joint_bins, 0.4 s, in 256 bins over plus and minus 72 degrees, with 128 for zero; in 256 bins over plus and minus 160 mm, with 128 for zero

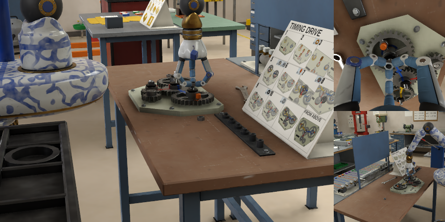R joints -18 40 -13 110 16 32 -143, 493 53 67, 0 0 -100, -74 68 0, 14, tips 0 -16 131, 13 7 131, -13 7 131. Torso joints 579. Base. Camera 71 -1472 452, 21 94 -28, 97 -22 -3

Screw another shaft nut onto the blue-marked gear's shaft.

128 127 128 130 128 128 128 1 128 128 128 128 128 128 128 128 128 128 128 128 128
